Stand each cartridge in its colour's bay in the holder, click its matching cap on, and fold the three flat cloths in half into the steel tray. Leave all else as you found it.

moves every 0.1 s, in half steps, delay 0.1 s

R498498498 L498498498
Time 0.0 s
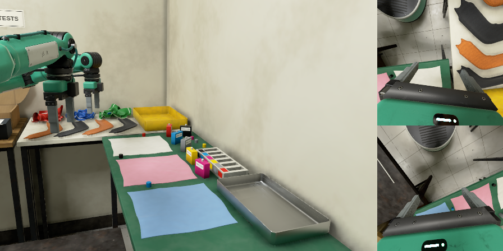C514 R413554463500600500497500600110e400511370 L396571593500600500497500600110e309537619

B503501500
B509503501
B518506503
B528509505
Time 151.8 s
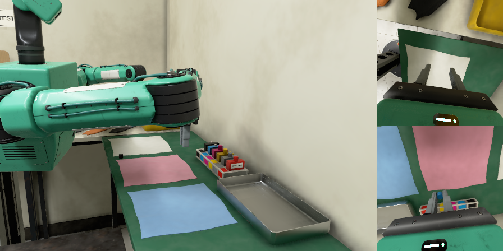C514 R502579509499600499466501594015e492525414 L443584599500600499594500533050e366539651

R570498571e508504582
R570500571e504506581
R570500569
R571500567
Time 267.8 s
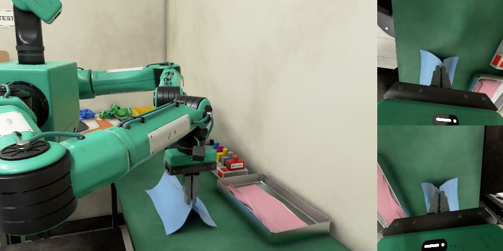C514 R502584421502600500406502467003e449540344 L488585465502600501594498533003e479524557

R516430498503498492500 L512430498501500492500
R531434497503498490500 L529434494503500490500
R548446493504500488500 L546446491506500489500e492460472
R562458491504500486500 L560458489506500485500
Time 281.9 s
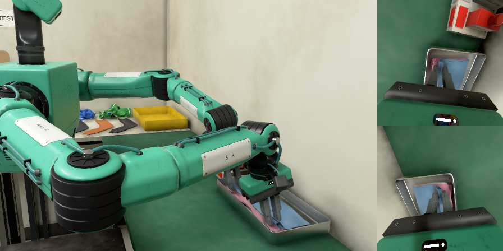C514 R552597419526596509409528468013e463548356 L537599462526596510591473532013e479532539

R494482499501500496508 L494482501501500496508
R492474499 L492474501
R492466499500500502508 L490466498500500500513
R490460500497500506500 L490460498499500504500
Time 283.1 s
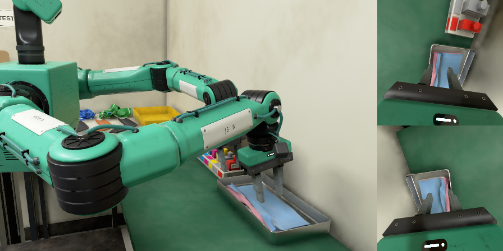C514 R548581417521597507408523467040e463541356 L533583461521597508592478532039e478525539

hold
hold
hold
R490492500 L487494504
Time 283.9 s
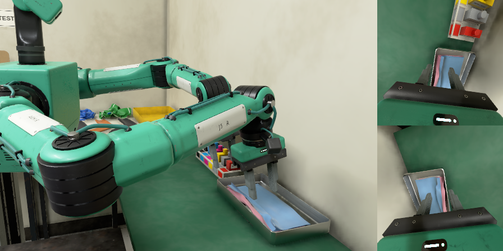C514 R541577416520598507408521467048e460540352 L525579463520598507592479532049e478521545

R439464491499500506504 L428464519499500504503
R439464491 L428462519499500504500
R438464493499500504503 L429464517499500506504
R438464493497500506500 L426464519499500506500e494476527
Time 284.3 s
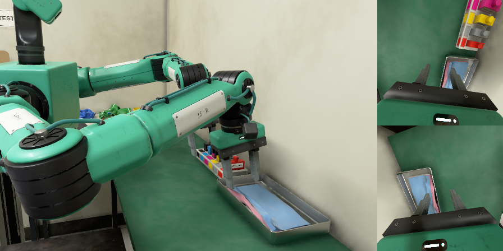C514 R528570414518598506407519467055e453538347 L510571466517598506593482532056e478517554

R439464491497500506504 L426464519497500506503
R440464493 L431464518
R444468494499500504500e474484484 L437466517499498504500
R457476493e481488489 L450474513
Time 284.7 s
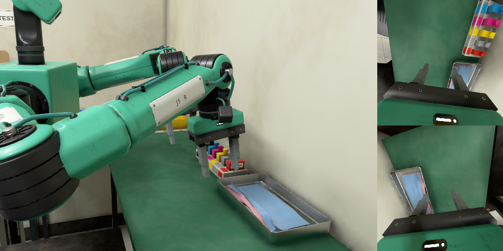C514 R515563411515599504407516467059e447535343 L495564470514599505593485533059e476512560

R472484498 L468484509500500502500
R488492500500500502500 L485492506
hold
L498498502
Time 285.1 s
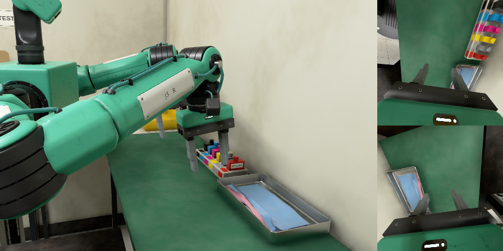C514 R512561411514599504407514467059e445535342 L491562471513599505593486533059e475510561

hold
hold
hold
hold
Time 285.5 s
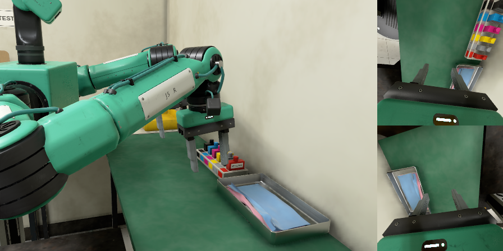C514 R512561411514599504407514467059e445535342 L491562471513599505593486533059e475510561

hold
hold
hold
hold
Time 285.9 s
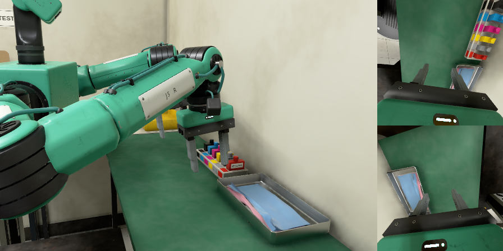C514 R512561411514599504407514467059e445535342 L491562471513599505593486533059e475510561

done
